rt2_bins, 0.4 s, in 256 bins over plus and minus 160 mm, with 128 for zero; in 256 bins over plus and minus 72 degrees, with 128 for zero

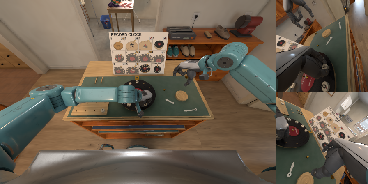R 472 -234 176, 1 0 -100, 86 51 1, 47, tips 15 5 124, 15 89 124, 6 43 74. L 384 -44 53, 1 -1 -100, -68 73 -2, 17, tips 15 -30 125, 24 -62 126, 7 -62 126. Base. Head 0 55. Camera 121 0 551, 57 0 -82, 0 -100 0

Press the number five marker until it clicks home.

0 128 128 128 128 128 128 131 128 128 128 128 128 128 128 128 128 128 128 128 128 128 128 175 128 133 128 128 123 128 128 123 128 128 128 128 128 128
